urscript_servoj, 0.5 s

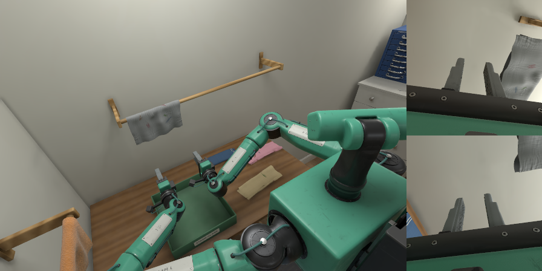R joints 94 -13 -113 90 4 -103 24, 614 198 1048, 99 0 11, -11 0 99, 33. L joints 97 80 -121 126 -38 -54 31, 611 398 1047, 99 -1 11, -11 0 99, 33. Torso joints 596. Base. Camera -105 431 1730, 74 -30 -60, -46 -88 -13
servoj([1.6487, -0.2347, -1.9772, 1.5778, 0.0638, -1.8057, 0.4133]) # right
rq_move(179) # right
servoj([1.6997, 1.4005, -2.1165, 2.2047, -0.6687, -0.9418, 0.5328]) # left
rq_move(180) # left
set_torso([0.596])
set_base([0.000, 0.000, 0.0000])

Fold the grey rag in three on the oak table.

servoj([1.6447, -0.2708, -2.0075, 1.5197, 0.0157, -1.8052, 0.4268]) # right
servoj([1.6894, 1.3955, -2.1313, 2.1631, -0.7814, -0.9659, 0.6221]) # left
set_torso([0.598])
set_base([0.000, 0.000, 0.0004])
